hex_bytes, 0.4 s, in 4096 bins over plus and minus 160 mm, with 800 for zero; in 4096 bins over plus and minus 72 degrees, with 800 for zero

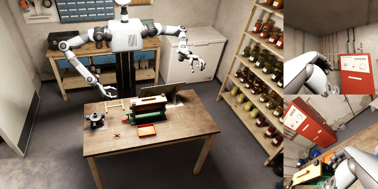R -208 990 1130, 94 28 21, 6 48 -88, 44, tips 17 16 123, 26 77 125, 6 78 124, -13 40 66. L 396 738 1100, 5 58 -81, -72 58 37, 42, tips 17 -17 123, 26 -76 125, 6 -76 125, -13 -41 67. Base. Camera 1288, 1 66 75, 100 -1 0

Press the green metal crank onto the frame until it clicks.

done
